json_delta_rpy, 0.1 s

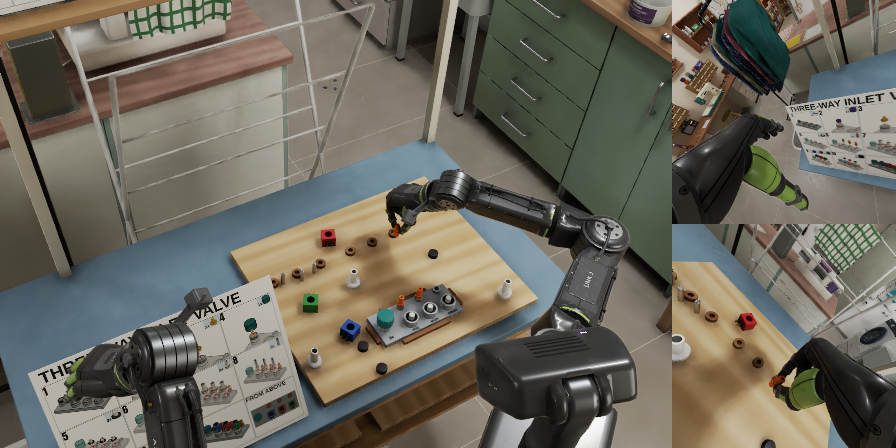R 419 -562 87, 4 -3 -100, 92 -39 5, 1, tips 15 35 124, 16 57 125, 7 45 65, -10 41 59, -21 41 53. L 567 163 371, 0 0 -100, -100 0 0, 96, tips 15 12 123, 21 -106 124, 4 -106 125, -13 -107 122, -28 -104 102. Base. Camera 112 527 1287, 26 -63 -73, -91 -42 3

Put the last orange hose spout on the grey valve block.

{"right": {"position": {"x": -15.2, "y": 11.1, "z": 1.8}, "rotation": {"roll": 0.2, "pitch": 0.0, "yaw": 6.8}, "grip": 0.00, "thumb": {"thumb_x": 0.4, "thumb_y": 1.7, "thumb_z": -0.3}, "index": {"index_x": 0.5, "index_y": -1.0, "index_z": -0.5}, "ring": {"ring_x": -0.9, "ring_y": 0.8, "ring_z": -1.0}, "little": {"little_x": -0.3, "little_y": 1.0, "little_z": -0.8}}}
